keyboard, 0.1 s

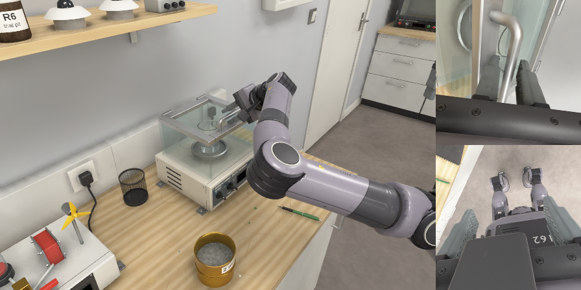R 581 313 703, 0 100 0, 100 0 7, 94. L 34 428 809, -58 63 51, -48 -77 41, 26. Camera 708, 0 55 83, 100 1 0

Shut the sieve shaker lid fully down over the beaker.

L> d4 r4 s3
